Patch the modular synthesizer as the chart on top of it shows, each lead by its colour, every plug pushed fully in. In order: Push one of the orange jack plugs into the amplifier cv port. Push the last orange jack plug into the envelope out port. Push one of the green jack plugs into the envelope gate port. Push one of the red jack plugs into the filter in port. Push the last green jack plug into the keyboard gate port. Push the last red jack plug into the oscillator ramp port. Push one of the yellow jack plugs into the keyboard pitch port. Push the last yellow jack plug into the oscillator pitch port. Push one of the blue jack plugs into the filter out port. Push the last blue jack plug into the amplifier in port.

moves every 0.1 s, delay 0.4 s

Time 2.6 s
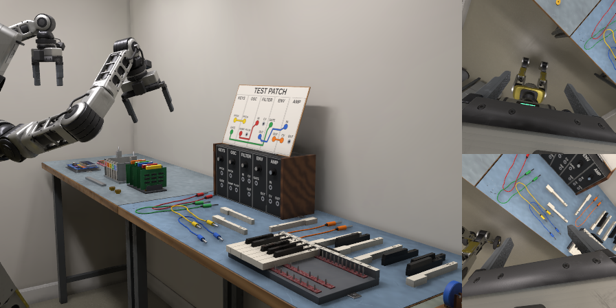C509 R441533648537587532593462496110e405538584 L334511714500600500586500449109e268485709

R499475520511492477500e515531539
R495469519512493477500e514527545
R492464518513495477500e511519547
R487460514514497477500e508513549
R482455510516498477500e506509554
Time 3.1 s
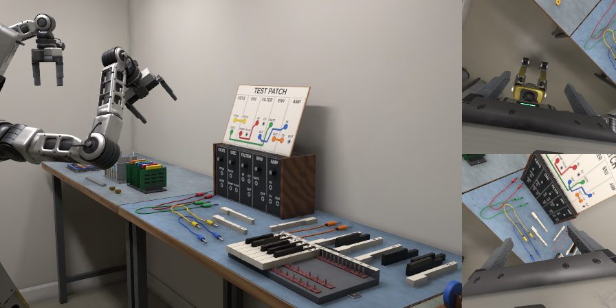C509 R443525658558561554572430502110e413557598 L334511714500600500586500449109e268485709

R478453504518500477500e502502559
R474452498519501478500e498494560
R471452491520503480500e494487560
R470454482521505482500e490481558
R472458471523507485500e485474556
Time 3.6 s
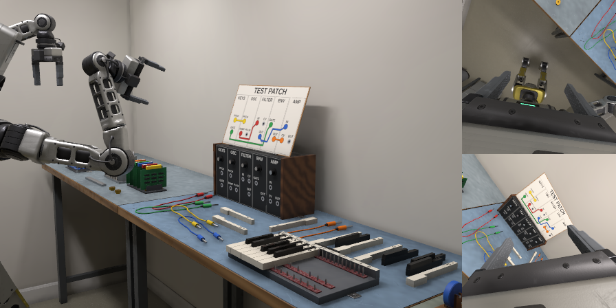C509 R435502664571514569537409481110e417564626 L334511714500600500586500449109e268485709

R480465459524509490500e482468552
R493476451523511497500e480466544
R506489449521513504500e478465535
R517503451517513511500e479466526
R524515456512512516500e481468519
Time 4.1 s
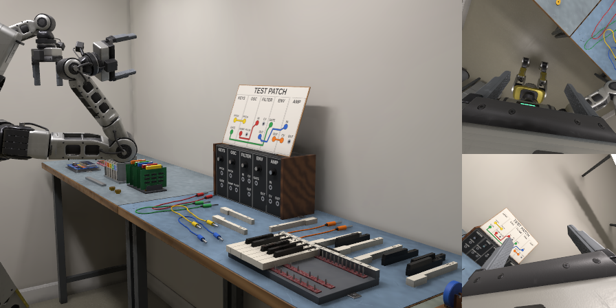C509 R421481654574469559508416447110e410552657 L334511714500600500586500449109e268485709

R528524463508509519500e483470512
R528531471505507521500e482472511
R525536479503504523500e483473508
R522539487500501524500e484475505
R518541493497499524500e484476503
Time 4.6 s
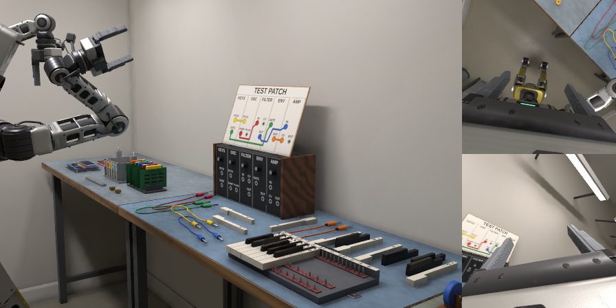C509 R429482627591471530506438422110e399533670 L334511714500600500586500449109e268485709

R514542499495496524500e484478503
R509542505494493523500e485479501
R505543508493491523500e486482501
R502543510491490522500e487484500
R499544512490489522500e489487500
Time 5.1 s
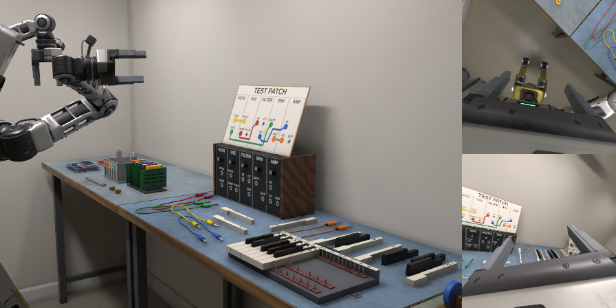C509 R439500621596507529527443422110e390519673 L334511714500600500586500449109e268485709

R496544513490487522500e492490500
R494544513490486521500e494492499
R492543512490486520500e495494499
R491542511490485519500e497496499
R489541510490484519500e499498499
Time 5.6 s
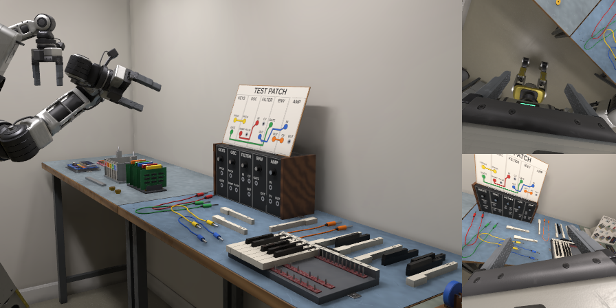C509 R441526627574553541566452443110e384511673 L334511714500600500586500449109e268485709

R488538509490485518500e500500500
R488534508491485516500e501501501
R488531506492486514500e502502500
R489527504493487513500e502502500
R489522504494488511500e501502500
